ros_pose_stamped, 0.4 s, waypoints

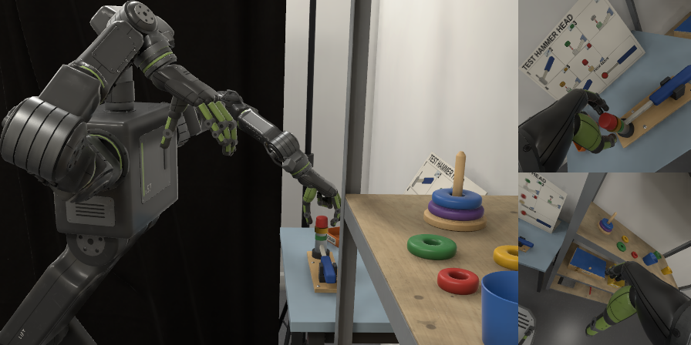R 269 -220 424, 0 0 -100, 100 -1 0, 96, tips 15 -12 123, 21 106 124, 4 106 125, -13 107 122, -28 104 102. L 425 337 114, 0 0 -100, -99 -11 0, 46, tips 15 -17 124, 24 -78 125, 6 -78 125, -10 -40 61, -22 -40 55. Base. Camera 591 -1173 636, -21 94 -25, 98 22 1
right_pose: {position: {x: 0.2689, y: -0.2199, z: 0.4242}, orientation: {x: -0.711, y: -0.703, z: 0.000, w: 0.001}}
right_gripper: {position: 0.0960}
right_thumb: {thumb_x: 0.0150, thumb_y: -0.0121, thumb_z: 0.1231}
right_index: {index_x: 0.0211, index_y: 0.1057, index_z: 0.1242}
right_middle: {middle_x: 0.0040, middle_y: 0.1063, middle_z: 0.1253}
right_ring: {ring_x: -0.0125, ring_y: 0.1067, ring_z: 0.1216}
right_little: {little_x: -0.0281, little_y: 0.1044, little_z: 0.1022}
left_pose: {position: {x: 0.4248, y: 0.3366, z: 0.1137}, orientation: {x: 0.746, y: -0.665, z: 0.001, w: 0.000}}
left_gripper: {position: 0.0465}
left_thumb: {thumb_x: 0.0148, thumb_y: -0.0168, thumb_z: 0.1243}
left_index: {index_x: 0.0237, index_y: -0.0782, index_z: 0.1252}
left_middle: {middle_x: 0.0063, middle_y: -0.0783, middle_z: 0.1251}
left_ring: {ring_x: -0.0102, ring_y: -0.0400, ring_z: 0.0614}
left_little: {little_x: -0.0219, little_y: -0.0401, little_z: 0.0551}
base: {forward: 0.0000, left: 0.0000, turn_left: 0.000}

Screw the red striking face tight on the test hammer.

right_pose: {position: {x: 0.2691, y: -0.2201, z: 0.4241}, orientation: {x: -0.707, y: -0.707, z: 0.000, w: 0.001}}
right_thumb: {thumb_x: 0.0149, thumb_y: -0.0120, thumb_z: 0.1231}
right_ring: {ring_x: -0.0126, ring_y: 0.1067, ring_z: 0.1216}
left_pose: {position: {x: 0.4270, y: 0.3358, z: 0.1148}, orientation: {x: 0.952, y: -0.306, z: 0.003, w: 0.001}}
left_gripper: {position: 0.0464}
left_thumb: {thumb_x: 0.0149, thumb_y: -0.0159, thumb_z: 0.1243}
left_index: {index_x: 0.0242, index_y: -0.0773, index_z: 0.1257}
left_middle: {middle_x: 0.0063, middle_y: -0.0770, middle_z: 0.1250}
left_ring: {ring_x: -0.0101, ring_y: -0.0400, ring_z: 0.0648}
left_little: {little_x: -0.0215, little_y: -0.0393, little_z: 0.0593}
base: {forward: 0.0001, left: -0.0004, turn_left: 0.000}
